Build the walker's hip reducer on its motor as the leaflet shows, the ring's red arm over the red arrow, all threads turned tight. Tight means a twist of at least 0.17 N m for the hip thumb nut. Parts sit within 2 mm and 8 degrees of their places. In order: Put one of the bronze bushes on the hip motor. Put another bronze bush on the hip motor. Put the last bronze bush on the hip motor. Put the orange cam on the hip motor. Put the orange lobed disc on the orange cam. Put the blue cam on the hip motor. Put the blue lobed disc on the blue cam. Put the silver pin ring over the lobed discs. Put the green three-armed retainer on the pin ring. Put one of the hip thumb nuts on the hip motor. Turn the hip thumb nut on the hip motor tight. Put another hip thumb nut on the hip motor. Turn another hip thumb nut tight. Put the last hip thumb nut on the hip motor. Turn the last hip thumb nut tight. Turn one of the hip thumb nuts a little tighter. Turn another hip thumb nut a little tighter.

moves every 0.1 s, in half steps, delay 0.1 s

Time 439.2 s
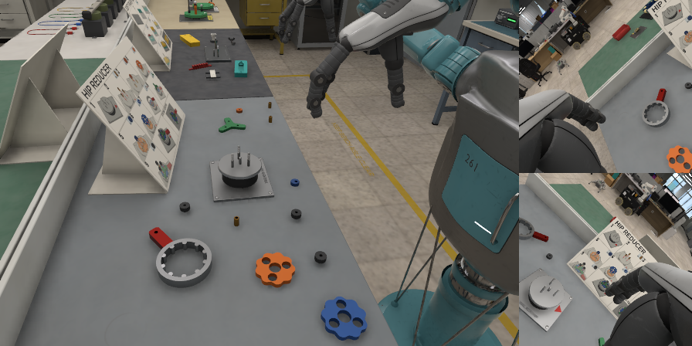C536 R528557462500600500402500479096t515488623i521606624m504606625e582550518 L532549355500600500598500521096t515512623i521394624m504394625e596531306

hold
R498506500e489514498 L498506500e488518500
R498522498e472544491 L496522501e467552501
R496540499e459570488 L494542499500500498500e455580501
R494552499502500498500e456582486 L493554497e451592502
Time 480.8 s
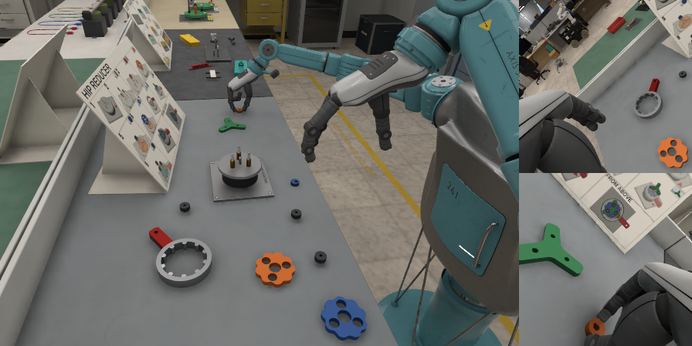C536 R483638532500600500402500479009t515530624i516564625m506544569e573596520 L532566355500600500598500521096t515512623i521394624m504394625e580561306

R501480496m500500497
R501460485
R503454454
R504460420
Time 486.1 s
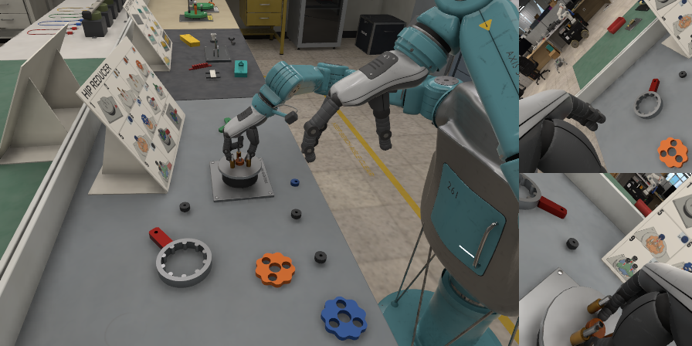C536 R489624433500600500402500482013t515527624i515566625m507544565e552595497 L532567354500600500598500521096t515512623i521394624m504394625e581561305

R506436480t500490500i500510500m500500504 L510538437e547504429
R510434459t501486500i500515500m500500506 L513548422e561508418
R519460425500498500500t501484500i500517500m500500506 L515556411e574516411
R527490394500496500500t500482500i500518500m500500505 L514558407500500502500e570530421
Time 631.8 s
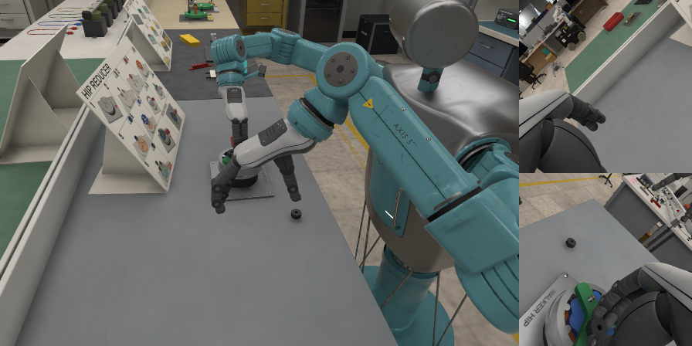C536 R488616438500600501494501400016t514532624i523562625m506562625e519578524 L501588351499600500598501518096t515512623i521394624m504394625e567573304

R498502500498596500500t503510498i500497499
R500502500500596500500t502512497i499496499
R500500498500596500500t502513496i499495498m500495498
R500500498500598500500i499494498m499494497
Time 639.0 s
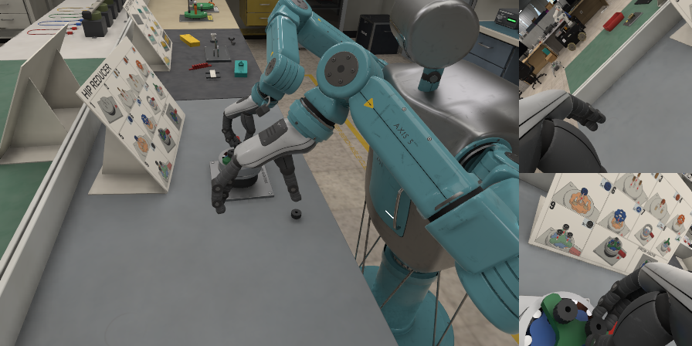C536 R488617438500600499427501568015t514531624i523562625m506559624e518551489 L501588351499600500598501518096t515512623i521394624m504394625e567572304

R500498498
hold
R498500498502500500500
Rt503510498i499495499m500498499
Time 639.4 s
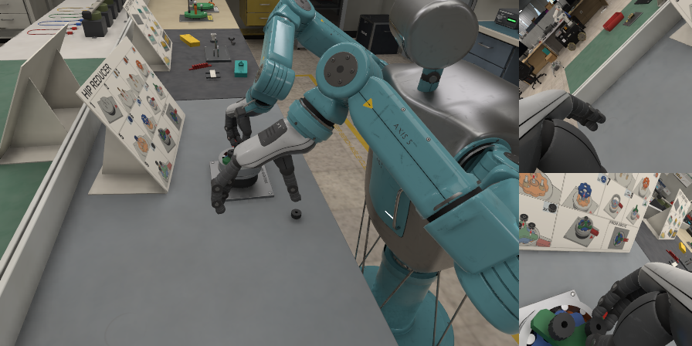C536 R488617438500600499440501580015t514531624i523562625m506560624e519551487 L501588351499600500598501518096t515512623i521394624m504394625e567573304

Rt501502500i500499500m500499500
Rt500499500i500501500m500501500
R500500498t500499500i500502500m500502500
Rt501499500i500503500m500503500
Rt501498500i500503500m500503500
hold
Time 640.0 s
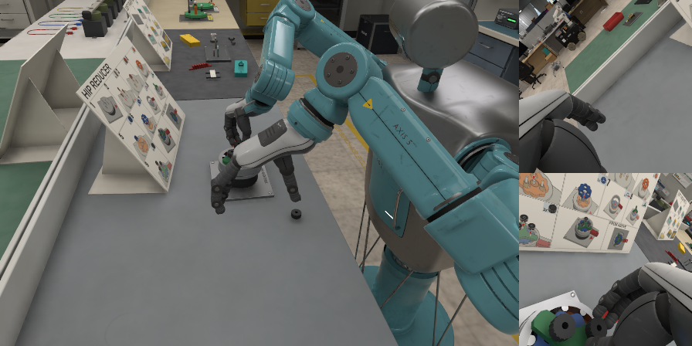C536 R488617438500600500440500580021t514528624i523565625m506563624e519551486 L501589351499600500598501518096t515512623i521394624m504394625e567573304

hold
Ri500501500m500502501
Rm500503501
R500500500500486500500t501500500
R500500500500442500500m501502500e507492545
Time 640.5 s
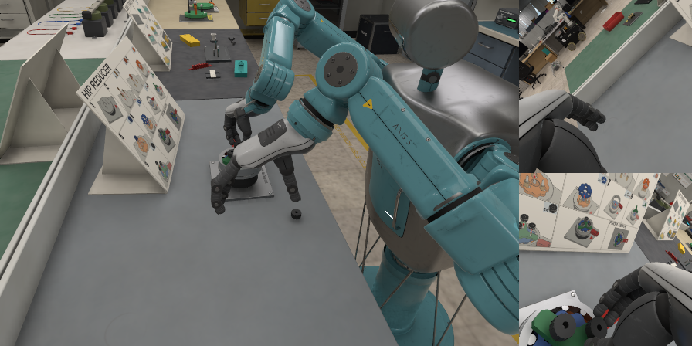C536 R488617438500600500437500577025t514527624i523567625m506566625e519551487 L501589351499600500598501518096t515512623i521394624m504394625e567573304

R498500502500402500500
R500498502500386500500
R500500500500382500500e515524615
R500500500500382498500
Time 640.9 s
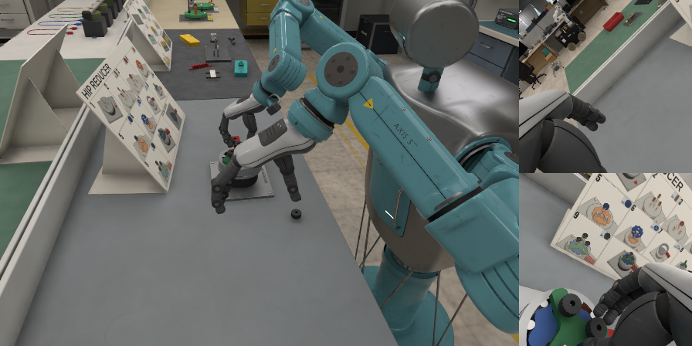C536 R488617438500600501402500521025t515527624i523567625m507567625e520552501 L501588351499600500598501518096t515512623i521394624m504394625e567572304

R500498502500386498500e521546604
R498500502498392500500
R498500500498398500500
R498500500498404498500
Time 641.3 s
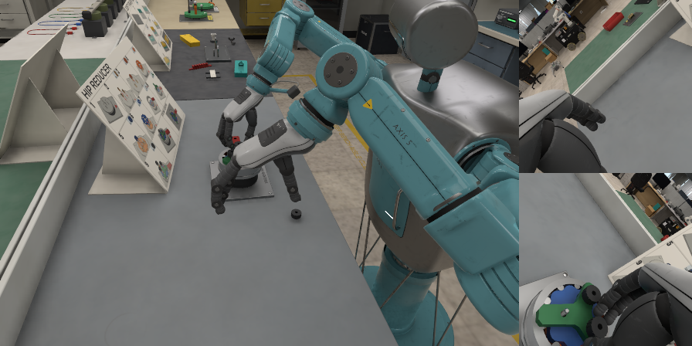C536 R488617438500600501419501442025t515527624i523567625m507567625e524560522 L501589351499600500598501518096t515512623i521394624m504394625e567573304

R498500498498410498500i501501500
R498500498500408500500e475570499
R498500500500402500500e463584481
R500504500500394498500m500501501
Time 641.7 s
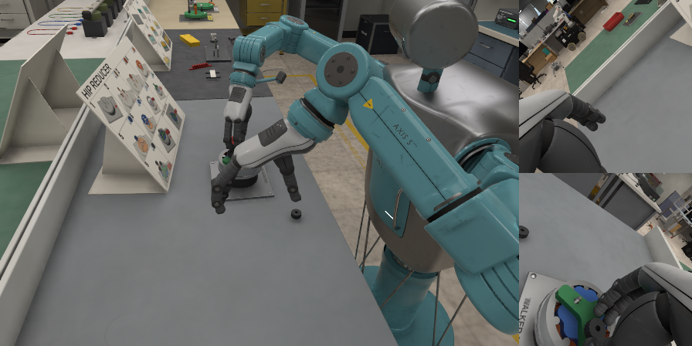C536 R487616438500600501474500403025t515527624i524567625m506565624e522573527 L501589351499600500598501518096t515512623i521394624m504394625e567573304

R502506498502388500500m500503502
R502504498502382500500m500504502
R502504498502380500500m500505502e459508398
R502502498502388500500t500503500i500498500m500498500e469492396
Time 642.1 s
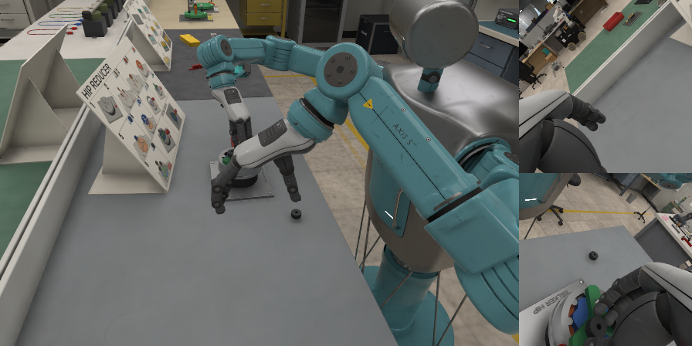C536 R487616438500600499554500416026t515527624i524567625m506567626e513583515 L501589351499600500598501518096t515512623i521394624m504394625e567573304

R502500500502430500500t500505500i500496500m500494499
R502500500502474500500t500505500i500496500
Rt500499500i500496500m500496500
Rt500505498i499499499m500499499
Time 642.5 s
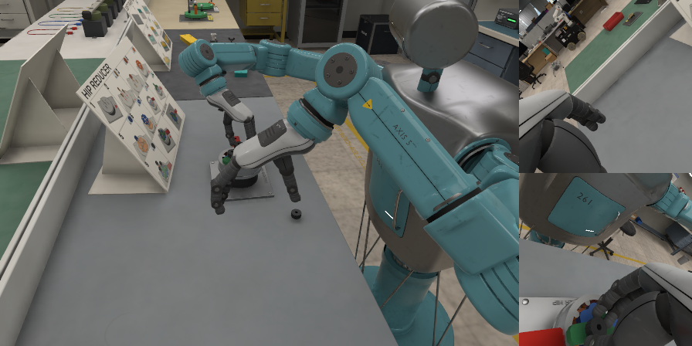C536 R488617438500600499584499446019t515529625i524563625m506563625e509583501 L501589351499600500598501518096t515512623i521394624m504394625e567573305

Rt501514496i499496499m500495498
Rt502522492i498492497m500492496
Rt502522492i499491497
R502498500502508500500t502521493i499490497m499491496
R502498500502548500500
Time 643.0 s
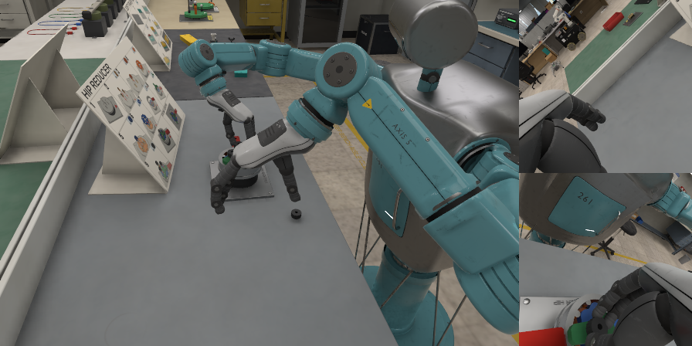C536 R488617438500600500583500445015t515532624i524562625m507561624e509582501 L501589351499600500598501518096t515512623i521394624m504394625e567573304

R500500500500592502500i498491497e526494587
R500500500500614502500
R500498500498616500500
R500500500498610500500e544474577
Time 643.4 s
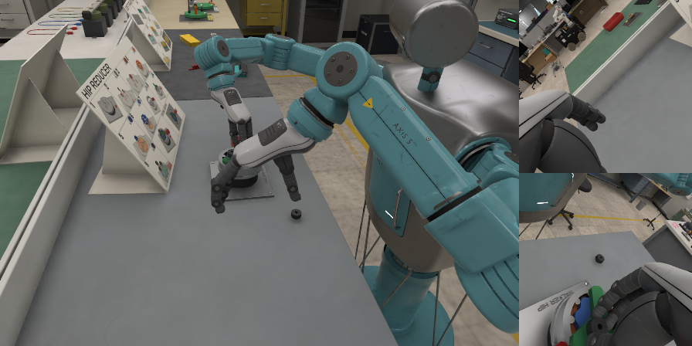C536 R488617438500600502532502405014t514532624i524561625m506561624e516581520 L501588351499600500598501518096t515512623i521394624m504394625e567572304

R498500500498604500500t505522492e539456551
R496502501500598498500
R498502500500596498500e521452512
R498500500500596500500t504520493
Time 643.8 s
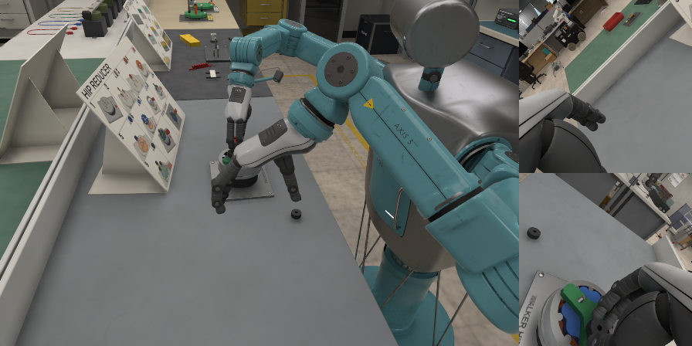C536 R488617438500600500467500406014t514532624i524561625m506561624e522574527 L501588351499600500598501518096t515512623i521394624m504394625e567572304

R500500498500598500500
R498500498500598500500
R498500500500604500500e483452434
R498500500500614500500
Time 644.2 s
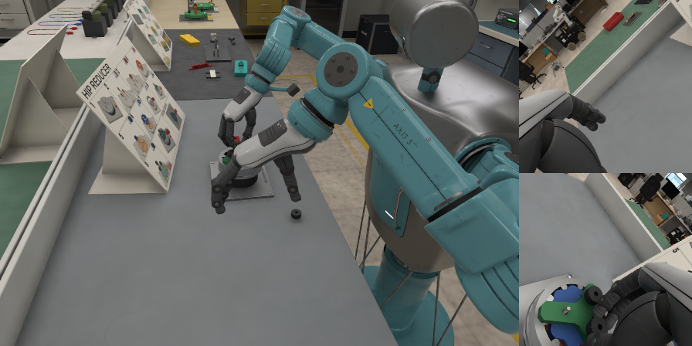C536 R488617438501600500409501458014t514532624i524562625m506561624e521562519 L501588351499600500598501518096t515512623i521394624m504394625e567572304

R498500500500618500500e478454394
R498500500500618500500e487454386
R498500500500620502500t505521492
R500500502502618502500e498474392
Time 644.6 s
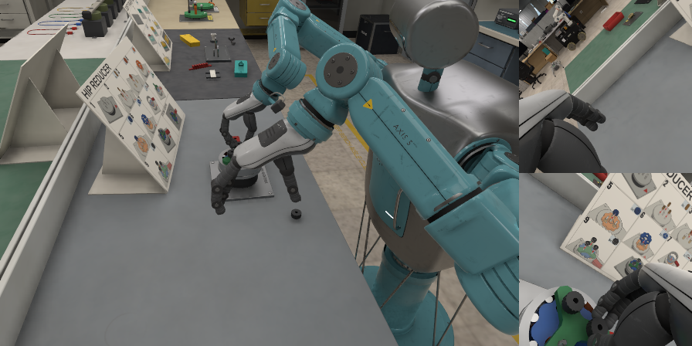C536 R488617438501600500405501531014t512532624i524561624m506561624e518555502 L501589351499600500598501518096t515512623i521394624m504394625e567573304

R500500502502584500500t509520493e505480423
R500498498500538500500
Rt513518494m500494498
Rm500495498
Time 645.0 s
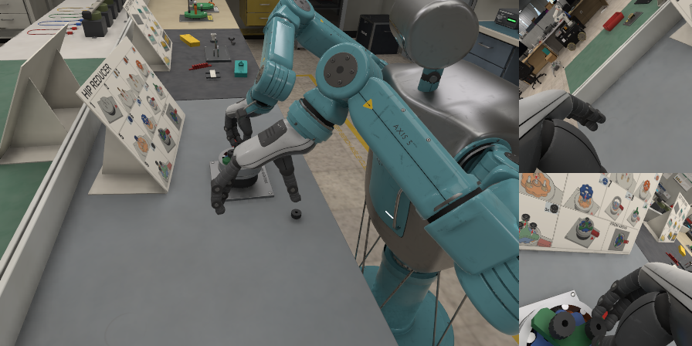C536 R488617438500600501439499579012t508534623i524561624m506559624e518551487 L501589351499600500598501518096t515512623i521394624m504394625e567572305

R500500500500500500500t514517495
hold
Rm500497499
hold
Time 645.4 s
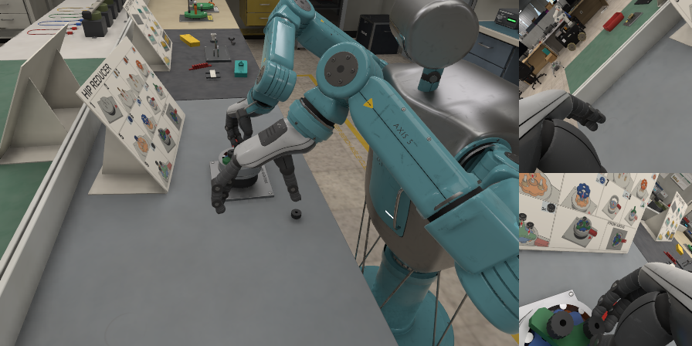C536 R489617439499600501440498580011t511533623i524562625m506557623e518551486 L501588351499600500598501518096t515512623i521394624m504394625e567572304

hold
Rt507509498i499495499m500499500
Rt500499500i500499500m500500499
Ri500501500m500501500
Rt501499500i500502500m500502500
Rt502499500i500503500m500503500
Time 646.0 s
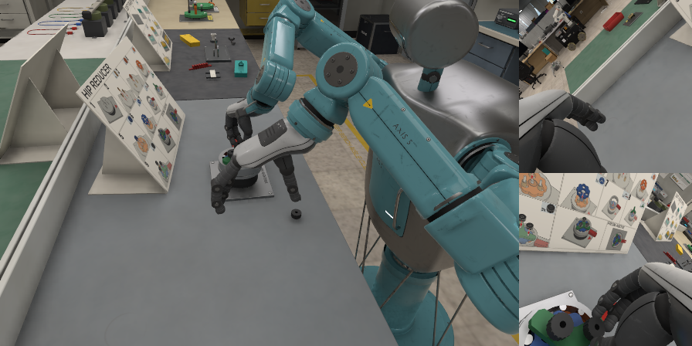C536 R488617439499600501440498580015t509531624i524563625m506558623e518551486 L501589351499600500598501518096t515512623i521394624m504394625e567573304

Rt502498500i500503500m500503500
Rt502497500m500503500
Ri500499500
Ri500499500
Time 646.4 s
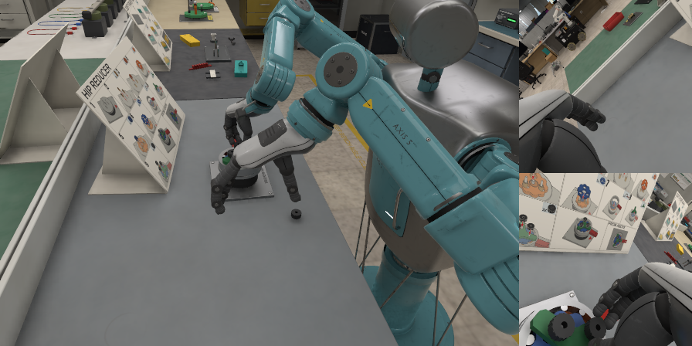C536 R488617438499600501440499580021t511528624i524565625m506562623e518551486 L501589351499600500598501518096t515512623i521394624m504394625e567572304

Rt502499500i500501500m500503501
Rt503499500m500504501
Rt503499501m501504502
hold
Rt502500501
Rt501500500m500501500
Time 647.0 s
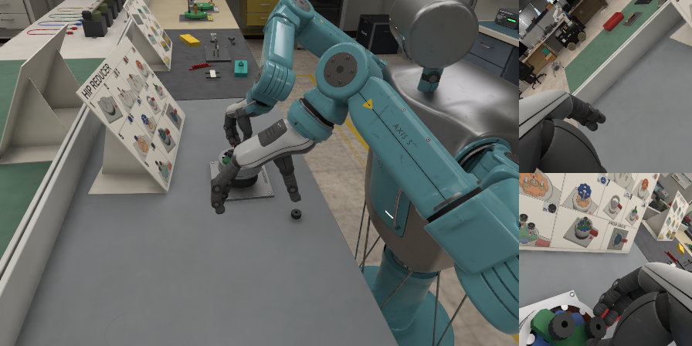C536 R488617438500600501440499580026t514526625i524567625m507567625e518551486 L501589351499600500598501518096t515512623i521394624m504394625e567572304

R500488500
R498466498e518472498
R494454493500494498500t500496500i500505500m500504500e526462497
R493458485500484500500
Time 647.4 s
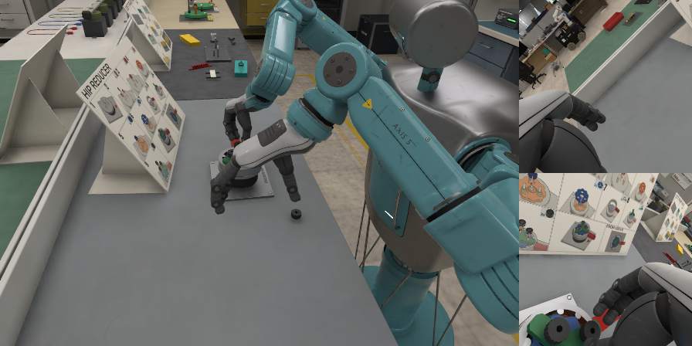C536 R488611438500600500438500579027t515526624i524568625m506568625e521547486 L501588351499600500598501518096t515512623i521394624m504394625e567572304

R487474476500470500500
R483486467498456500500
R488494462498444500500
R499498455500432500500
